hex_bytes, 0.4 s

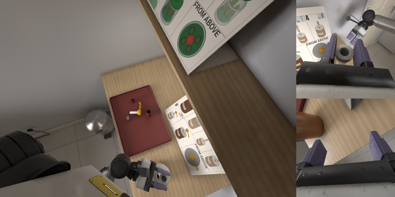R 269 779 -240, -27 74 61, 89 44 -13, 94. L 62 573 -105, 95 11 -30, -30 2 -95, 37. Base. Head 33 69. Camera 892, 0 93 36, 100 0 0

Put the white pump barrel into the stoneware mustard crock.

8008008008008008000007E08BE80F81F8347B8FFF800800800800800
